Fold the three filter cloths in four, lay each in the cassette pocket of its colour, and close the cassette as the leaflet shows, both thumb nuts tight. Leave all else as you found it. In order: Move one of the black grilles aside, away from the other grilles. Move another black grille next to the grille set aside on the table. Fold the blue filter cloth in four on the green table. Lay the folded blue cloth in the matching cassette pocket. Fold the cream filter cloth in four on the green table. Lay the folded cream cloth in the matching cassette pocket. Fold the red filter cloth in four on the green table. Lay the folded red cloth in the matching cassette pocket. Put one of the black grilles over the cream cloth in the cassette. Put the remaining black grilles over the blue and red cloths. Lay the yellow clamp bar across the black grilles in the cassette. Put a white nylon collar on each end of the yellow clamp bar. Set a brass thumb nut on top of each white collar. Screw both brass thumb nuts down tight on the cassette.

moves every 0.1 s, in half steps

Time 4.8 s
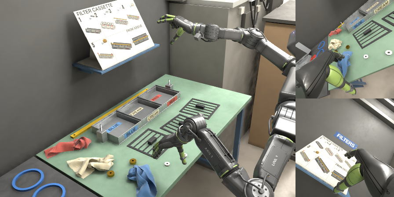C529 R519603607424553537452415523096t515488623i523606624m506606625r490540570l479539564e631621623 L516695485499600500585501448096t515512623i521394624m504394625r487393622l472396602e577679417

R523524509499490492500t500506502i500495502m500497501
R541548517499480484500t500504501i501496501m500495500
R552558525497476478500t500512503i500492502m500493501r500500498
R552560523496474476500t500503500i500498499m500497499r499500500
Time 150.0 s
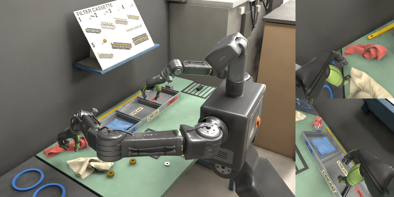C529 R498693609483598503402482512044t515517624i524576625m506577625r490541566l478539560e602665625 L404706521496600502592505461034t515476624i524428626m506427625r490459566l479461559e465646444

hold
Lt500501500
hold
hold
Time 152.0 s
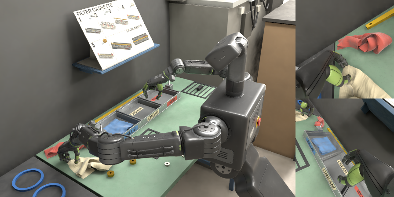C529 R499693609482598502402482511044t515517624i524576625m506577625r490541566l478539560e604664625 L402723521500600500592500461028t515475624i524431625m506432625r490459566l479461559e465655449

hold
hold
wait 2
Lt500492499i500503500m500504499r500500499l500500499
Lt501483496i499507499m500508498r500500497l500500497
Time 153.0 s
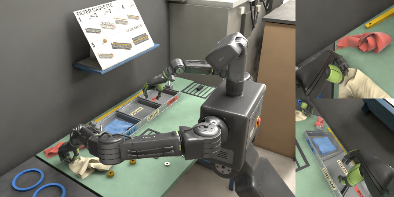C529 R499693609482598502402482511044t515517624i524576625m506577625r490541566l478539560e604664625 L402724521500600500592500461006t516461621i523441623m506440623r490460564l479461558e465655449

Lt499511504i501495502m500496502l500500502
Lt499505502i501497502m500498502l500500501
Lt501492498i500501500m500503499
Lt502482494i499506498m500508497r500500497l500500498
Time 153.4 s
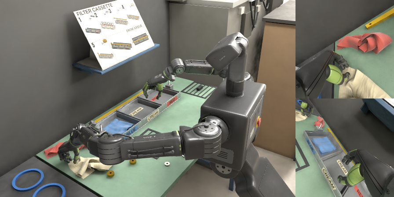C529 R499693609482598502402482511044t515517624i524576625m506577625r490541566l478539560e604664625 L402724521500600500592500461014t515467624i523438625m506438625r490459566l479461559e465655449

Lt503473489i498511496m499512495
Lt502480492l501500497
Lt501489495r500500497l501499497
Lt499513505i501495502m501495503r500500503l500500502
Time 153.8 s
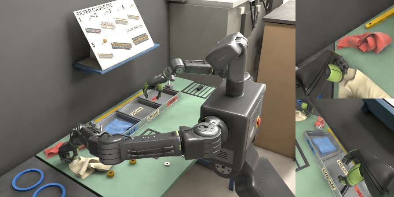C529 R499693609482598502402482511044t515517624i524576625m506577625r490541566l478539560e604664625 L402724521500600500592500461000t516451619i522443623m505446621r490460562l479460556e465655449

Lt500506503i501499501m501498502r500500502l500500502
Lt499513505i501498502m501496503r500500504l500501504
Lm500498502
Lt499503501i501496501l500500501
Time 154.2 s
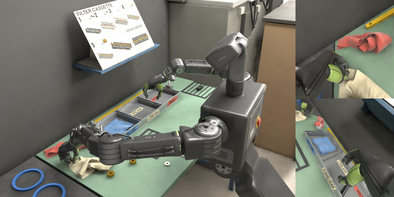C529 R499693609482598502402482511044t515517624i524576625m506577625r490541566l478539560e604664625 L402724521500600500592500461004t515462623i523443624m506443624r491460566l479461560e465655449

Lt500493498i500499500m500502499r500500498l500499498
Lt501487496i500502499m500505498r500500497l501500497
Lt502481492i499507498m500508496l501500497
Lt502483492i499508497m499508496r500500497l501500497
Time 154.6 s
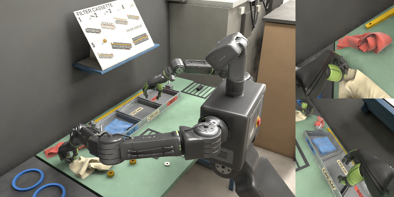C529 R499693609482598502402482511044t515517624i524576625m506577625r490541566l478539560e604664625 L402724521500600500592500461000t516452620i523444623m506446623r491460563l479461557e465655449

Lt502487494i499506498m499507497r499500497
R502498498 Lt499509504i500495502m500496503r499500503l500500503
L502500498t500502501i500499501m500500501r500500503l500500503
L502500498t499509504i501499502m501498502r500500504l500500504
Li501500501
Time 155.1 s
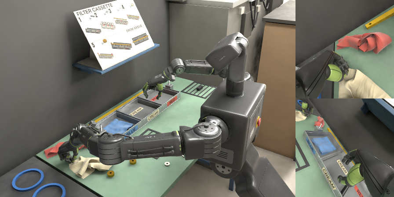C529 R499693609482598502402482511044t515517624i524576625m506577625r490541566l478539560e604664625 L402724521500600500592500461000t516456622i523444624m506446624r490460565l479461559e465655449

Lt500503501i500497501
Lt501491496i499502499m500504498r500500499l500500499
Lt502480492i499507497m499509496r500500497l500500497
L502500498t503475488i498511496m499512494
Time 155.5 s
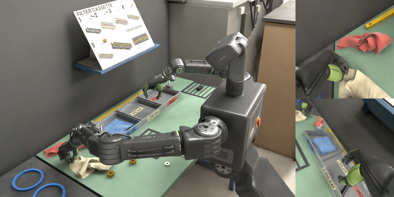C529 R499693609482598502402482511044t515517624i524576625m506577625r490541566l478539560e604664625 L402724521500600500592500461000t516454622i523445624m506447624r490460565l479461558e465655449

Lt503479490r500500497l501500497
Lt499504503i500500502m500502502r500500503l500500502
Lt499504503i501501501m500502502l500500503
Lt499501502i501502501m500504501
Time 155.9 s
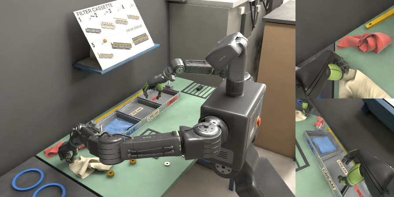C529 R499693609482598502402482511044t515517624i524576625m506577625r490541566l478539560e604664625 L402723521500600500592500461000t516456624i523446625m506449625r490460565l479461558e465655449

Lt499497500i500505500m500504500
Li500505500
Li500506499
Lt500491497i499505498m499505498r500500499
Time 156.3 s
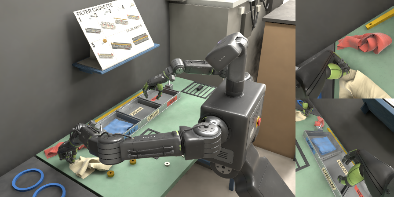C529 R499693609482598502402482511044t515517624i524576625m506577625r490541566l478539560e604664625 L402723521500600500592500461000t516457625i525448626m507452626r490460566l479461560e465655449

Lt501480492i497510496m498510495r500500497l500500498
Lt502470486i495514494m498514492l501500497
L504496498t503471486i495514494m499514492r500500497
L504486498t503474487i495514493m501510493r500500497l501499497
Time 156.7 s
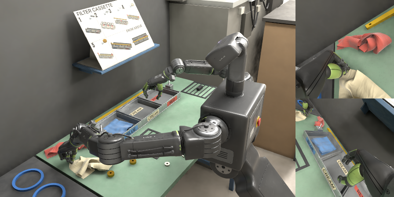C529 R499693609482598502402482511044t515517624i524576625m506577625r490541566l478539560e604664625 L402723521500600500592500461000t515452624i523448626m505456624r490460563l479461557e465654449

L502478496m499510493r500500497
L502474498i499518492r500500497l500500498
L504474498r500500497l500500498
L504474498l500500498
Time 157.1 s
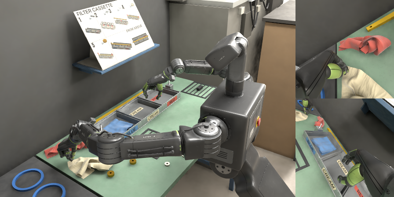C529 R499693609482598502402482511044t515517624i524576625m506577625r490541566l478539560e604664625 L403719521500600500592500461000t516453624i517445627m506457624r490460560l479460554e465652447

L512464495502504504500t499504501i507505499m501493502r500499499l500499499
L523448490505510510500t499504500m500493502r500499502l500500502
L529438488507512514500r500499504l500501504e509468449
L531436488507512514500t499502499r500500505
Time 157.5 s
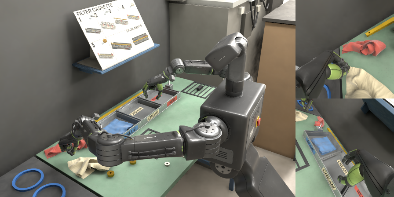C529 R499693609482598502402482511044t515517624i524576625m506577625r490541566l478539560e604664625 L406711520495600503590506457000t517454624i524446627m506454624r490459560l479460554e466648440

L531438488507512514500i499504499m500497501
L529438490507512512500t499500499r500500501
L522456493505510508500r500500499
Lm500497501r499500498l501499499
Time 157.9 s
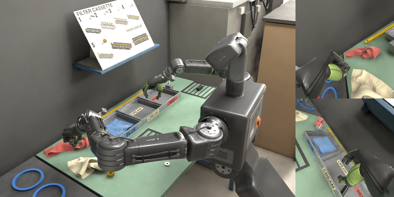C529 R499693609482598502402482511044t515517624i524576625m506577625r490541566l478539560e604664625 L412697518485598509584517449000t517454623i525447627m505454623r490459563l478461557e468644430

hold
Lr500499498l500499498
Lm499496502l500500499
L498508500500496498500t499502500i499502499m499495502r500499500
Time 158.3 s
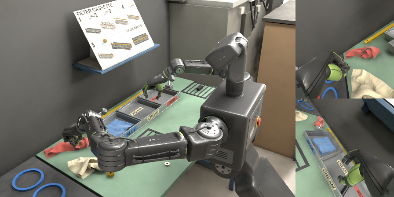C529 R499693609482598502402482511044t515517624i524576625m506577625r490541566l478539560e604664625 L412697518485599509584517449000t517454622i525447627m505454623r490459561l478460555e468644430

L492522501498492496500t499505501i499499500m499493503r500500502l500500502
L488532501496490494500t499515501i500489501m499484503r500500503l500500503
L486532503495490492500t500511501i500494500m500490502l500500502
L486532503497490492500t500515500i500485500m501485500r500500502l500500502
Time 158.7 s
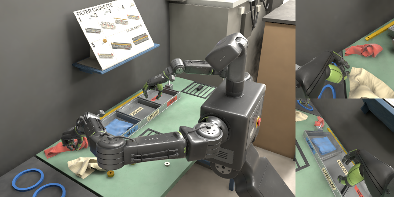C529 R499693609482598502402482511044t515517624i524576625m506577625r490541566l478539560e604664625 L409703518489599506588512454010t516466624i524440627m504441626r490459564l478460558e467646435

L488532503498490494500t500505500i500495499m501496499
L488532501498488494500t500511500i499488499m501488499r500501501
L488532501496490494500r500501501l501501501e494510530
L490522501498492496500m501493500e496504524
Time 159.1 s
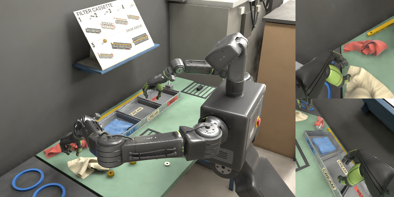C529 R499693609482598502402482511044t515517624i524576625m506577625r490541566l478539560e604664625 L406711519494600503592506461032t516477624i524429626m505429625r490459565l478460559e466649440

Li500498500
L502498500500500500500t499500501m501500500r500500501
Li500501500
L502498498
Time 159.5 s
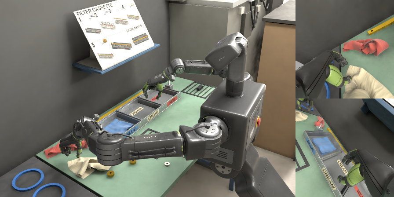C529 R499693609482598502402482511044t515517624i524576625m506577625r490541566l478539560e604664625 L406712519495600502592505462036t515479625i524427626m506427625r490460566l479461560e465649441

L500504500
L498514500
L498518500
L498518500
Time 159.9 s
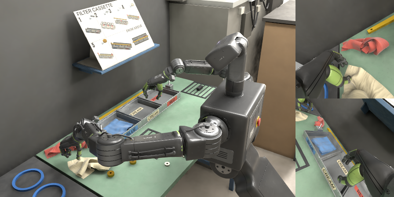C529 R499693609482598502402482511044t515517624i524576625m506577625r490541566l478539560e604664625 L405715519495600502592505462036t515478625i524428626m506427625r490460566l479461560e465650442

L498518500
L498520500
L500516500
L502512500
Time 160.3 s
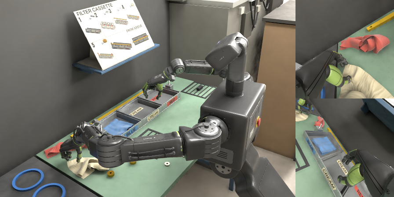C529 R499693609482598502402482511044t515517624i524576625m506577625r490541566l478539560e604664625 L405720520495600502592505462036t515478625i524428626m506427625r490460566l479461560e465653444

L502510500
L502510498
L502510498
L502510498
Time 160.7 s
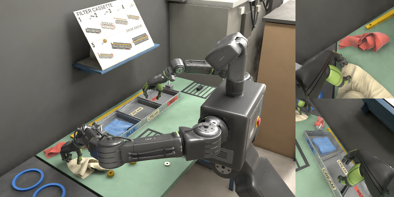C529 R499693609482598502402482511044t515517624i524576625m506577625r490541566l478539560e604664625 L405722520495600502592505462036t515478625i524428626m506427625r490460566l479461560e465654444

L502510500
L502510500
L502512498
Lt501500500
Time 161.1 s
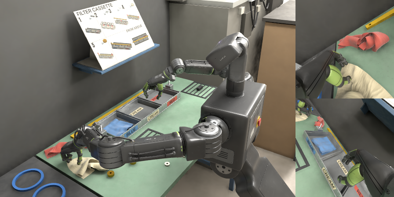C529 R499693609482598502402482511044t515517624i524576625m506577625r490541566l478539560e604664625 L405723520495600502592506462036t514479624i524428626m506427625r490460566l479461560e465655444

hold
Lt502500500
Lt502498500i500502500m500502500
Lt502495499i500503499m500503499r500500499
Lt502488498i500506499m500506499r500500497l500500498
